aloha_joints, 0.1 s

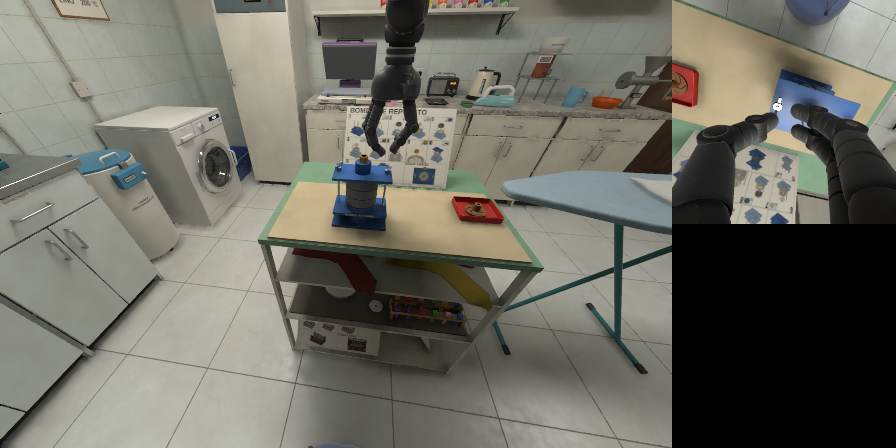R joints 138 20 -118 96 -77 43 58, 738 -66 252, 0 0 -100, -21 98 0, 16, tips 0 -19 175, 15 18 178, -15 21 178. Torso joints 457. Base. Camera 141 5 464, 77 8 -63, 11 -99 0
[2.411, 0.352, -2.061, 1.682, -1.344, 0.752, 1.004, 0.10, 0.000, -0.019, 0.175, 0.015, 0.018, 0.178, -0.015, 0.021, 0.178, 0.457, 0.000, 0.000, 0.000]

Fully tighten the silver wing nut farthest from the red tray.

[2.446, 0.295, -2.110, 1.668, -1.270, 0.800, 0.592, 0.12, 0.000, -0.021, 0.176, 0.015, 0.020, 0.178, -0.015, 0.021, 0.178, 0.457, 0.000, 0.000, 0.000]
